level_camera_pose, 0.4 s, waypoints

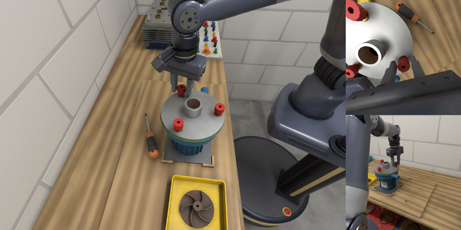R 25 382 398, -1 100 0, -89 -1 46, 35. Base. Camera 596, 0 78 62, 100 0 0
R506595349499600500411499546035 B500500500

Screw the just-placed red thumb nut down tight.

R506595349499600500412499452035
